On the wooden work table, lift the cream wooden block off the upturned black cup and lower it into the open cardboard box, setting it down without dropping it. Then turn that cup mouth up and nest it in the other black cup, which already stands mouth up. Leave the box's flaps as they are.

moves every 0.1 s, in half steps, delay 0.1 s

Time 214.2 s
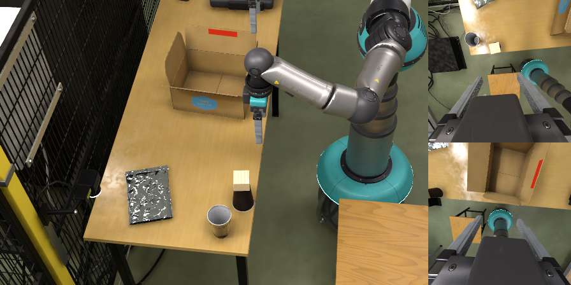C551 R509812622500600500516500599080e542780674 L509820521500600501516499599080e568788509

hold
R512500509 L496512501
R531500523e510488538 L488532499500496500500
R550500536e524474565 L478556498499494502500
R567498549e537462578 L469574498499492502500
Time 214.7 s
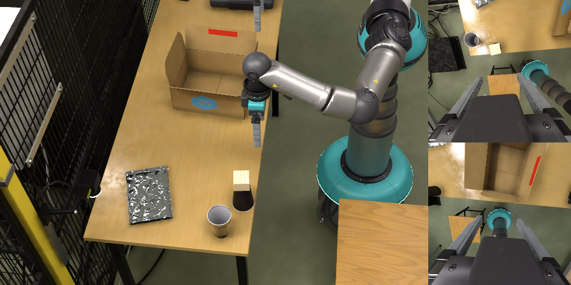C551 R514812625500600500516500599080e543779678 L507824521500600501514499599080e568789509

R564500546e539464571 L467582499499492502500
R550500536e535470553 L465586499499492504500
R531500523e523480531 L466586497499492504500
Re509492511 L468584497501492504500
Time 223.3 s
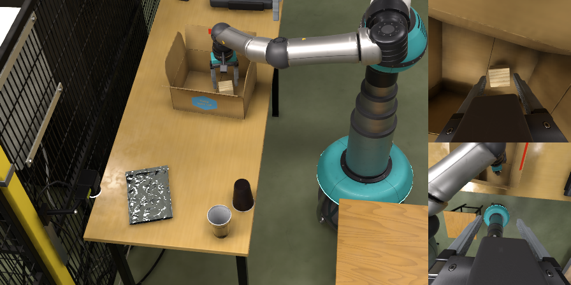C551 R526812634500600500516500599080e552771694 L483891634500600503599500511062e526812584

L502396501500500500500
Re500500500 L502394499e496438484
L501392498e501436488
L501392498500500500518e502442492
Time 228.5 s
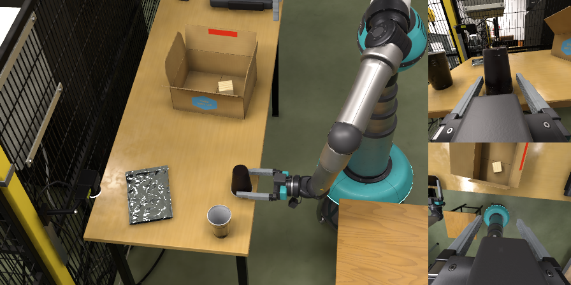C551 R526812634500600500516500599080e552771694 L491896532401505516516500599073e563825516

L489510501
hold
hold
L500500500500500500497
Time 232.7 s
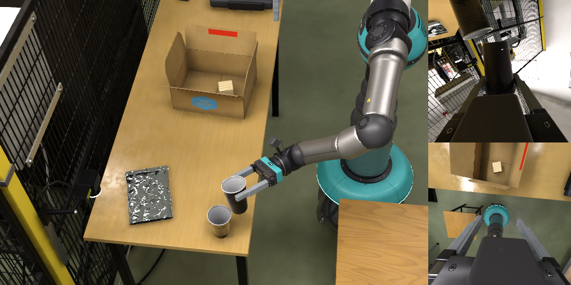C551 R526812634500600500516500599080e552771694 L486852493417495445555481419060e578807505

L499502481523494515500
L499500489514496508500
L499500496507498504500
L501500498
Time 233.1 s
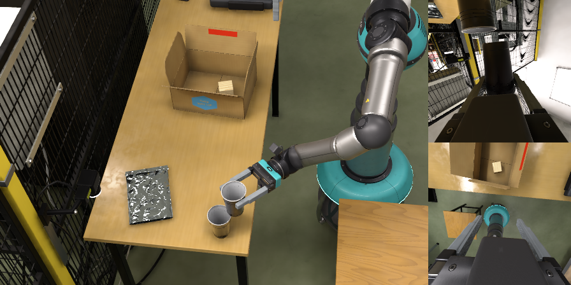C551 R526812634500600500516500599080e552771694 L486853489419495441559499419060e577808505

hold
hold
hold
L481506503
L464510505
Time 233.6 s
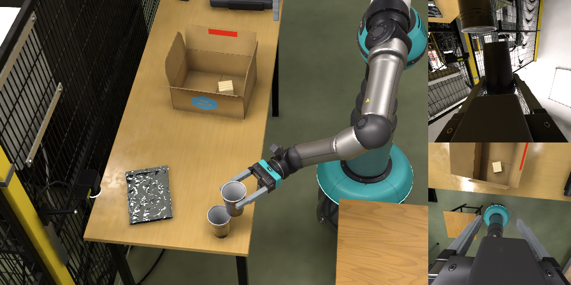C551 R526812634500600500516500599080e552771694 L485853489420495441559500419060e577808505

L453514506
L455516506
L465530505
L481544503
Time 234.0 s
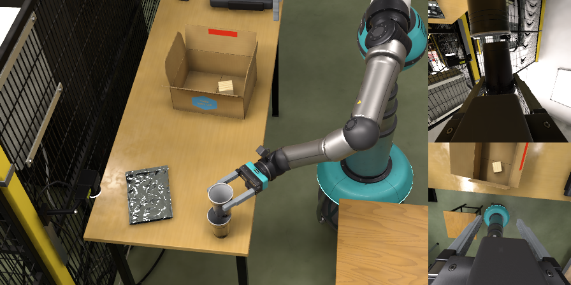C551 R526812634500600500516500599080e552771694 L476856490420495441559500419060e571813508

L491554502
L498558501
L500552500
L502546501
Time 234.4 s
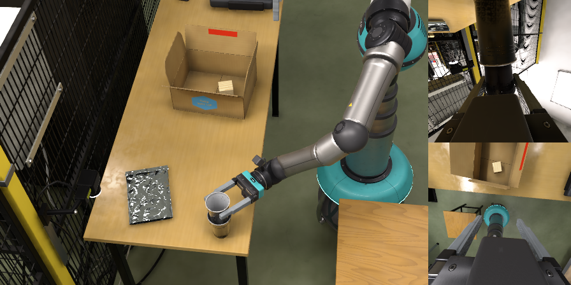C551 R526812634500600500516500599080e552771694 L474868490419495441559500419060e566820512

L502534501
L499526502
hold
L499508502
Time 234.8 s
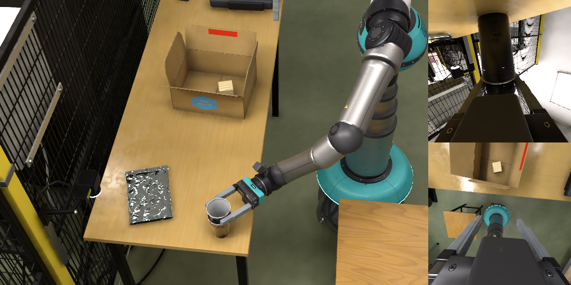C551 R526812634500600500516500599080e552771694 L474874490420494441559500419061e564825515

hold
hold
L500502500
L500500500500502500519
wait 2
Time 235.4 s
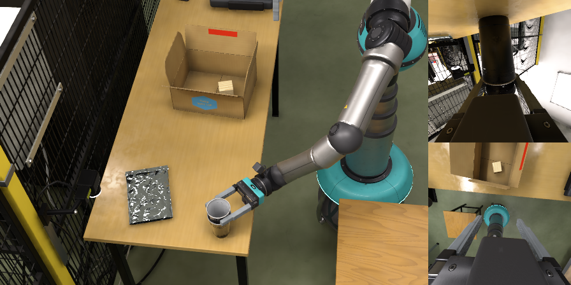C551 R526812634500600500516500599080e552771694 L474874490419494441559500419064e564825516

hold
L504498501
L517498513e502488494
L533496523
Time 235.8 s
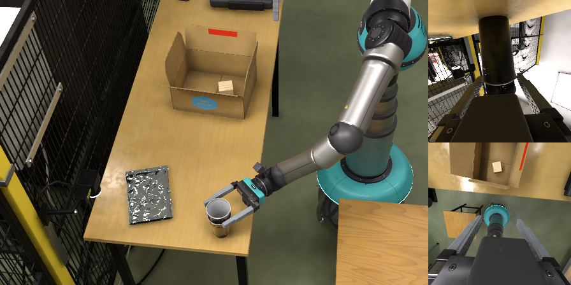C551 R526812634500600500516500599080e552771694 L474874490419494442559500419080e564825515

L544488530
L549476534
L545454533
L536438526
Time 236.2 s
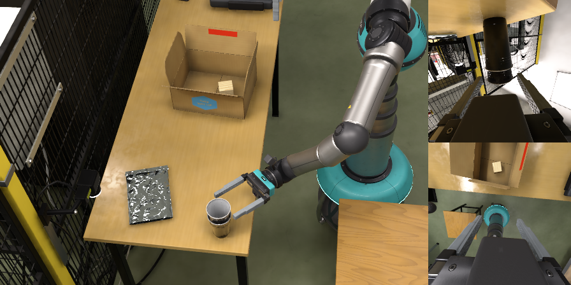C551 R526812634500600500516500599080e552771694 L483872497419495442559500419080e567821512

L524442517
L516458511
L507476506
hold
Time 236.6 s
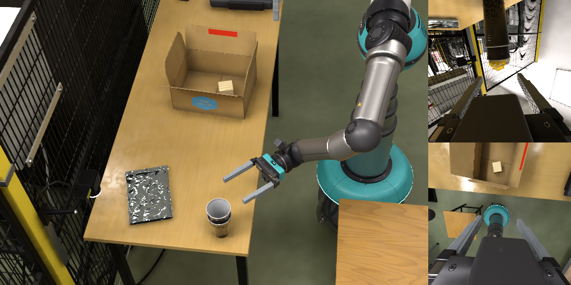C551 R526812634500600500516500599080e552771694 L489860501419495441559500419080e573814507

hold
hold
hold
hold
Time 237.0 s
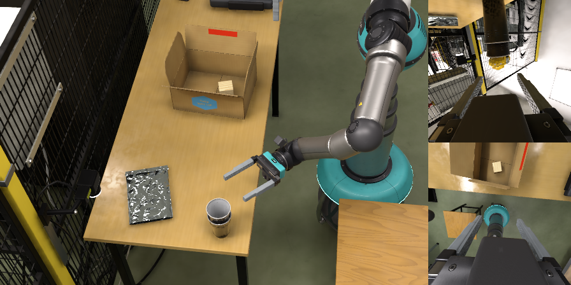C551 R526812634500600500516500599080e552771694 L489859501419495441559500419080e573813507

hold
hold
hold
hold
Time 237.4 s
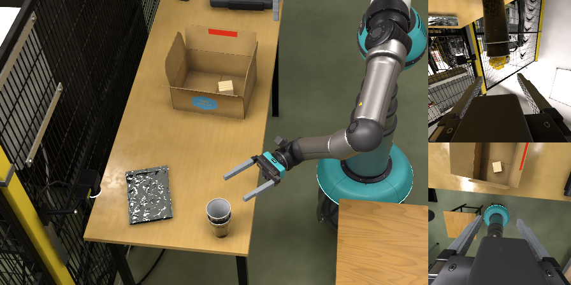C551 R526812634500600500516500599080e552771694 L489859501419495442559500419080e573813507

done
